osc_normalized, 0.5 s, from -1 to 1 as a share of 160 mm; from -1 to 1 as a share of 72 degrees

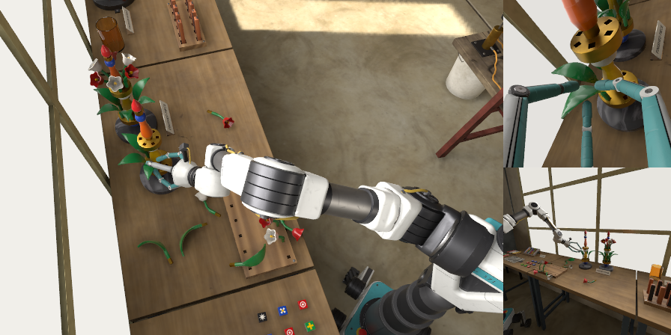R 212 -907 192, 5 -86 -51, -53 41 -74, 28, tips 0 -20 199, 18 10 200, -18 10 199. Base. Camera 535 -295 1289, -40 -29 -87, -60 80 1

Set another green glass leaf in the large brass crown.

[0.007, 0.105, 0.602, -0.161, 0.030, 0.140, 0.66, 0.000, 0.000, 0.000, 0.007, 0.006, 0.000, -0.007, 0.000, 0.000, 0.000, 0.000, 0.000]
